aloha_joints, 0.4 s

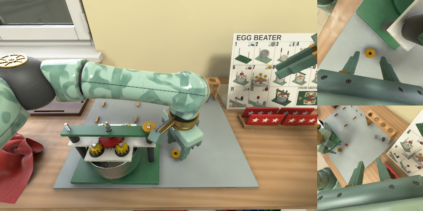R joints 136 70 -108 96 -80 85 120, 540 -319 1093, 30 53 -79, 87 -50 0, 32. L joints 106 3 -97 95 124 -101 -119, 436 -54 894, 2 2 -100, 88 48 2, 52. Torso joints 240. Base. Head 0 42. Camera 193 0 1281, 74 0 -67, 0 -100 0
[1.858, 0.051, -1.696, 1.651, 2.165, -1.765, -2.073, 0.48, 2.382, 1.216, -1.885, 1.668, -1.397, 1.487, 2.090, 0.29, 0.240, 0.000, 0.000, 0.000, 0.001, 0.732]

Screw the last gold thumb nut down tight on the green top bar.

[1.846, 0.053, -1.699, 1.653, 2.152, -1.760, -2.074, 0.48, 2.381, 1.216, -1.886, 1.668, -1.397, 1.486, 2.090, 0.29, 0.240, 0.000, 0.000, 0.000, 0.001, 0.732]
